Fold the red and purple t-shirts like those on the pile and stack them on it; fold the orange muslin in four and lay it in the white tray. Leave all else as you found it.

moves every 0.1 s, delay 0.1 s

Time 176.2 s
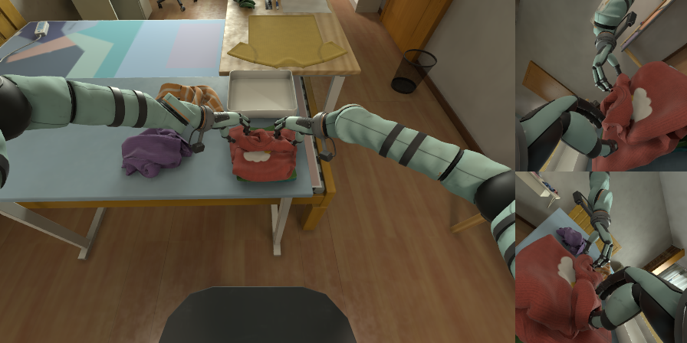C556 R518625359470594518420465549030t513518604i518561606m504560605e599580288 L486625362527595515416531455030t512482605i518439605m503439605e413548303 E500550

L499497499
R501497499 L499497499
hold
hold
L500498499
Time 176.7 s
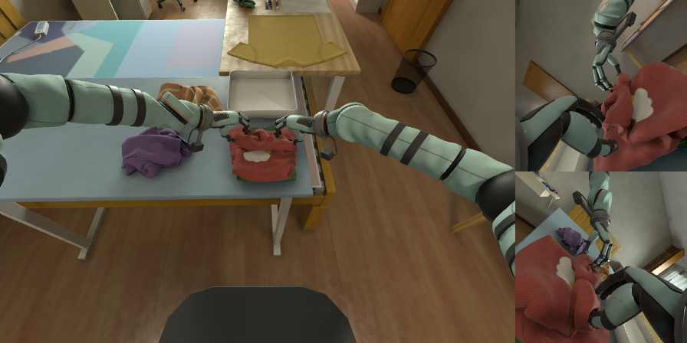C556 R518624359470594518420465549030t513518604i518560606m504560605e599579288 L486624362527595515416531455030t512482605i518439605m503439605e413547303 E500550

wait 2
R500495499500499499500i500501500m500501500 L499495499t500501500i500499500m500499500
R501491500t500495500i500505500m500505500 L498492500t500505500i500495500m500495500
R503488502500498500500 L497488501500501500500
R504486503500497500500t500496500 L496486502
R505486505500497500500 L495486504500502500500
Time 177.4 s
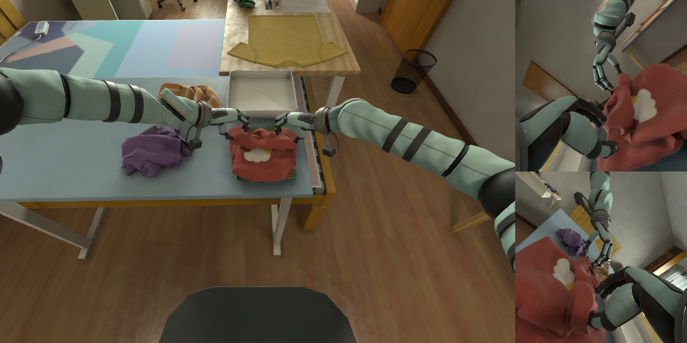C556 R519621360471594517418466547038t512514604i518565606m504565605e600577289 L485621363527595514416531455038t512486605i518435605m503435605e413544303 E500550

R506488507500496500500 L495488505500502500500
R507492508500496500500 L494492507500502499500
R507496508500496500500 L493497508501502499500
R507499509500497500500 L492500509501502499500
R508501511500497500500 L492501509500502499500
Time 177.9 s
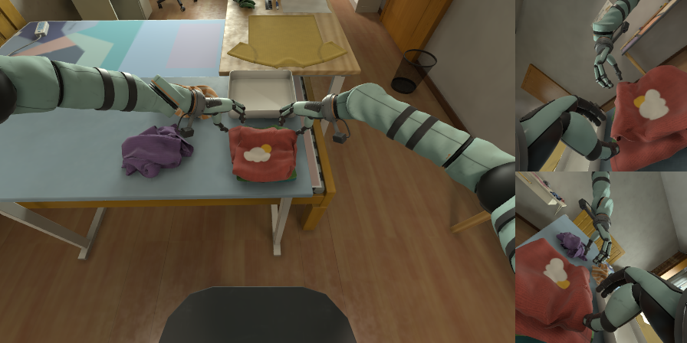C556 R523617365469594515415466541039t512513604i518565606m504565605e597577291 L481617367529595514415532459040t512487605i518435605m503434605e414543303 E500550

R508502512500497500500 L492503510501503499500
R509504512501497500500 L492504512
R508506511501497500500 L492506511501502499500
R507507510500497500500 L492507510
R505506509 L494506507500501500500
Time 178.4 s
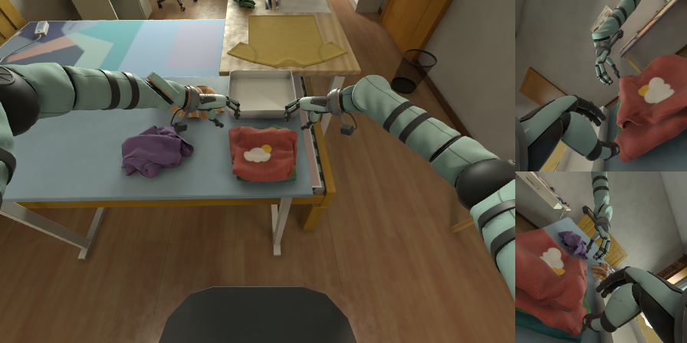C556 R528621372468594513413466535039t512513604i518565606m504565605e590579294 L477620373531594513414534463040t512487605i518435605m503434605e418549304 E500550

R504505506500499499500 L496505505500501500500
L498502502
R501499499501500500500
hold
hold
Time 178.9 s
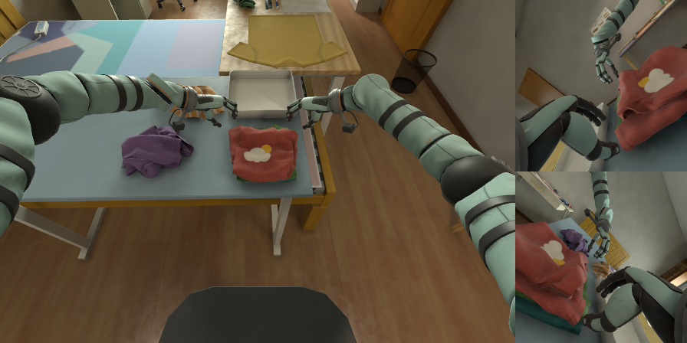C556 R529623374468594512412466534039t512513604i518565606m504565605e588580295 L475623376532594513413534464040t512487605i518435605m503434605e420552305 E500550

R500501498 L500500498
R500503499500499500500 L499502498500501500500
R501505499500498500500 L498505498500502500500
R501507499500497500500 L498507497500503500500
R501510499500497499500 L498509497501503500500
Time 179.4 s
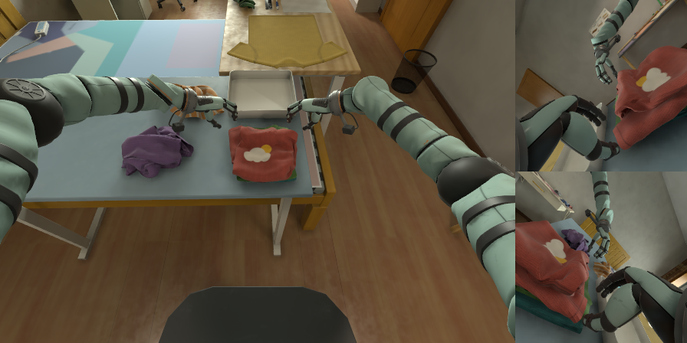C556 R529625374468594512412466532039t512513604i518565606m504565605e585581295 L475625375532594512412534466040t512487605i518435605m503434605e421555305 E500550

R501512498500497499500 L498511497501503500500
R501512498500498500500 L499511498500502500500
R500512498500498500500 L500511498500502500500
R500510498 L500510498
R499509498 L500509498
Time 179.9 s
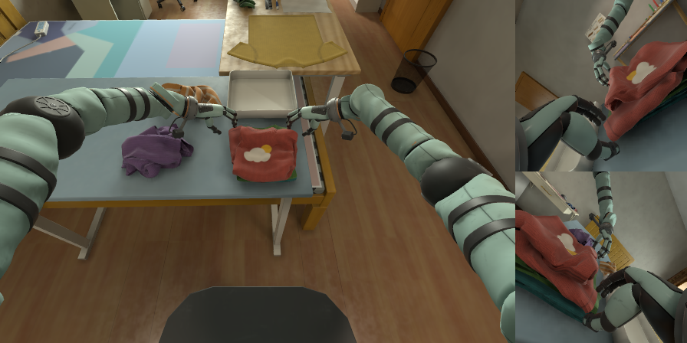C556 R530633374467594510410466528039t512513604i518565606m504565605e579583296 L475632375533594511411534470040t512487605i518435605m503434605e425562305 E500550

R500506498 L500507498
R500503498 L500503498
R500500498 L500501497
R500499498
hold
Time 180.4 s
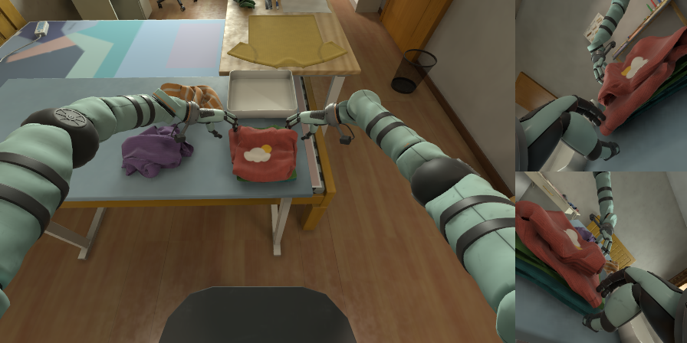C556 R530636374467594510410466528040t512513604i518566606m504565605e577583297 L475635375533594511411534470040t512487605i518435605m503434605e426565304 E500550

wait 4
L500497498
Ri500500499
hold
hold
Rm499500500
Rt500503500i500498500m500497500 Lt500496500i500503500m500503500
R499498498501500502500t500505500i500496501m500495500 L501498498501500498500t500494500i500505500m500505500
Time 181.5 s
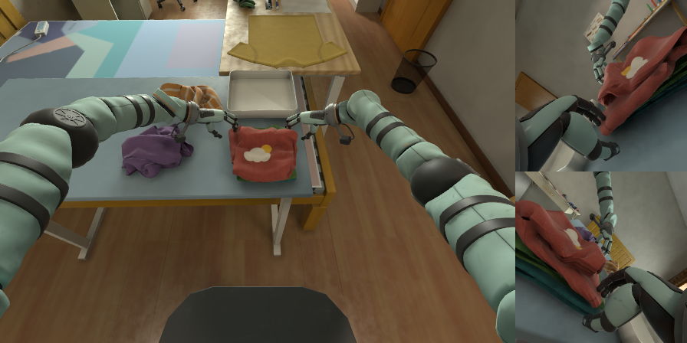C556 R530636374467594510410466528040t512513604i518566605m503566605e577583297 L475635375533594511411534470040t512487605i518435605m503434605e426565304 E500550

R498498499502500504500 L502498498501500496500m500505500
R497499499502500505500t500505500i500496500m500495500 L502499498502500495500t500495500i500505500m500505500
R497499499501500504500t500504500i500495500m500495500 L503499498502500496500t500496500i500504500m500505500
R497500499t500504500i500495500m500495500 L503499499t500496500i500504500m500505500
R497500498t500504500i500496500m500495500 L503499499t500496500i500504500m500505500
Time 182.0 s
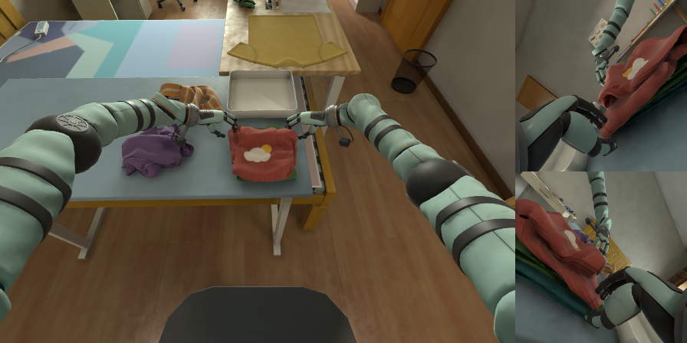C556 R529636375461591512413459527028t513519605i518560605m504559605e575584297 L476635375538591513413541471025t513479605i518441605m503442605e427568304 E500550

R497500498t500504500i500495500m500495500 L503500499t500495500i500504500m500505500
R497502499t500504500i500495500m500495500 L503500499i500504500m500506500
R496502499t500504500i500495500m500495500 L503500499t500495500i500504500m500506500
R497503499t500504500i500495500m500496500 L502501499t500495500i500504500m500506500
R497504499t500505500i500495500m500496501 L502502499t500495500i500504501m500506500
